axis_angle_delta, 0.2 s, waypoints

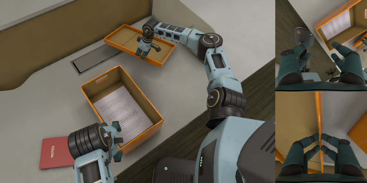R 416 -642 111, 19 4 -98, 34 93 10, 0, tips 19 -9 129, 19 6 128, -19 6 128, -19 -9 130. L 414 -60 377, -7 -25 -96, 26 -94 23, 55, tips 19 34 131, 19 -37 132, -19 -37 132, -19 37 131. Camera 310 71 995, 9 -47 -88, -98 -18 0

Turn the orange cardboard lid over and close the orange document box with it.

right position: 1.4 2.2 6.2; rotation: 0.85 -0.50 -0.16 6.2; thumb: 0.0 2.3 -1.3; index: 0.0 -3.2 -2.4; middle: 0.0 -3.3 -2.5; ring: 0.0 3.7 -2.8
left position: 0.1 -1.7 -0.2; rotation: -0.69 0.26 0.68 11.8; gripper: 4.7; thumb: 0.0 -0.4 0.0; index: 0.0 0.5 0.0; middle: 0.0 0.5 0.0; ring: 0.0 -0.5 0.0
